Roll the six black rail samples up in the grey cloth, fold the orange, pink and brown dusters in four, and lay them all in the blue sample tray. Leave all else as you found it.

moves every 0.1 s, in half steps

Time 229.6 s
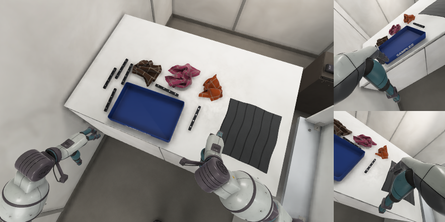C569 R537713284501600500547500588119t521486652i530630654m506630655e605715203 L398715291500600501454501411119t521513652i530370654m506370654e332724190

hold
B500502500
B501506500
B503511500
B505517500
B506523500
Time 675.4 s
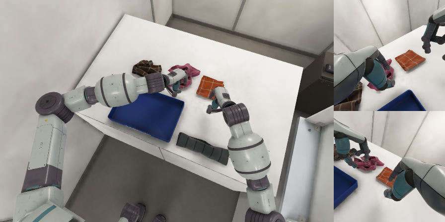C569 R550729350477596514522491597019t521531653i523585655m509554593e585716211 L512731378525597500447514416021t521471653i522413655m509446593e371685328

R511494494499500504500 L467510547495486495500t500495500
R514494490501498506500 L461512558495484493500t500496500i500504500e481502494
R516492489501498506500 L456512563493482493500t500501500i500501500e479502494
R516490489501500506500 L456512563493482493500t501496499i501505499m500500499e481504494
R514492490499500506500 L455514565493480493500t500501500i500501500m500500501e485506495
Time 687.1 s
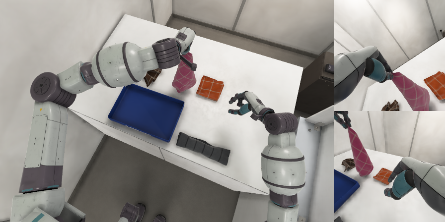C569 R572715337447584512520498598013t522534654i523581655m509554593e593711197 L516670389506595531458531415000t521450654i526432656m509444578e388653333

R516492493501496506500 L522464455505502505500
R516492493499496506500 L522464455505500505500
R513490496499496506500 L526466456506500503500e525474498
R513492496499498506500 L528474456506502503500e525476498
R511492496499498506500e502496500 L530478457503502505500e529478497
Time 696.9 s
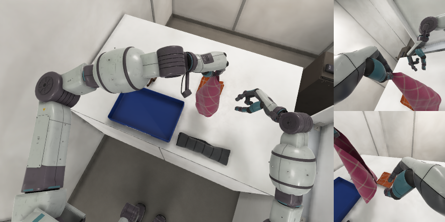C569 R577708337435574514521500598013t522534654i523581655m509554593e593711199 L541660352529593523410534474000t521450654i526433656m509444578e393653333

R500500502 L498500500498514500500
L500500500
hold
hold
hold
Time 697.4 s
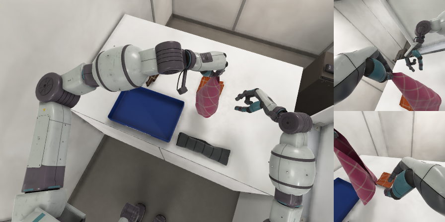C569 R577708337435575515522500598013t522534654i523581655m509554593e593711199 L541660351530593521408534480000t521450654i526433656m509444578e392654333

hold
hold
hold
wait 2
R493504503501502504500t500502500
R488508508503506507500t500506499i500496499m500500499
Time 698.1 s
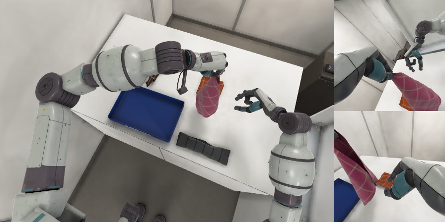C569 R577708337434574515522500597013t522535654i523581655m509554593e592711199 L541660351530593521408534480000t521450654i526433656m509444578e392654333

R479514514502508511500t500502500i500499500m500501500
R476514518504512513500t500503499i500498500m500500499
R472518519505512515500t500507498i501494499m500500497
R472520519505512515500t499500500i500501500m500500501
R472520519505512515500t500497501i500501501m500500501
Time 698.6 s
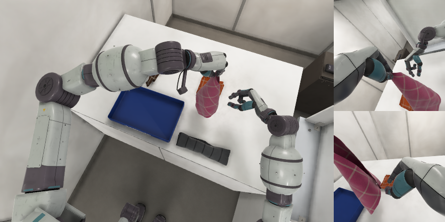C569 R570712343428565525532500595005t521541652i524577654m509554592e589718198 L541660351530593521408534479000t521450654i526433656m509444578e392654333

R472518519505512515500i499503501
R477514516506510513500
R483510513504508511500t500499500
R493506507
hold
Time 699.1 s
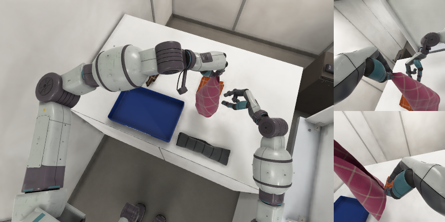C569 R566715346424557532538500592010t522537653i523579655m509554593e586724197 L541660351530593521408534479000t521450654i526433656m509444578e392654333

hold
hold
hold
hold
hold
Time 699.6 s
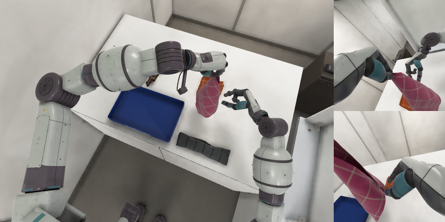C569 R566715346424557532538500592010t522537653i523579655m509554593e586724197 L541660351530593521408534479000t521450654i526433656m509444578e392654333

hold
hold
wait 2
L500500502498502500500
L500500502494504501500
L497500504487504502500
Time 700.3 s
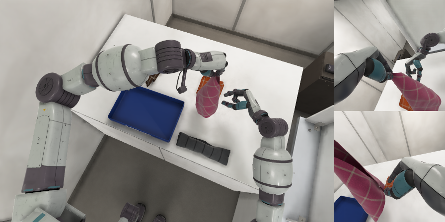C569 R566715346424557532538500592010t522537653i523579655m509554593e586724197 L541660351530593519408534480000t521450654i526433656m509444578e392655333

L497500504484504501500e502502500
L499498506482504501500
L499498504480506500500
R500500500 L499498504480506500500
L497502506482506501500
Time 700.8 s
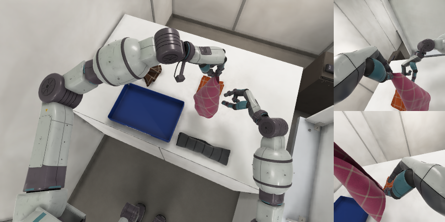C569 R566715346424557532538500592010t522537653i523579655m509554593e586724197 L541660352530595503407530479000t521450654i526433656m509444578e394656333

L497502506482504501500
L499500506482504501500
L499498504482506501500e510502500
L499500504482506501500
L497498506482504501500
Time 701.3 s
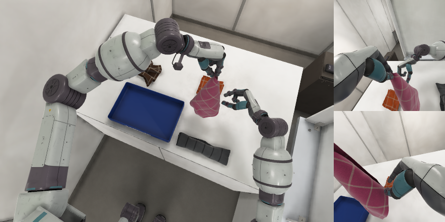C569 R566715346424557532538500592010t522537653i523579655m509554593e586724197 L540660352529595486406526479000t521450654i526433656m509444578e397658333

L497502504482504501500
L497500504482506501500
L499502504482506501500
L499500504486504501500
L499500504490502500500
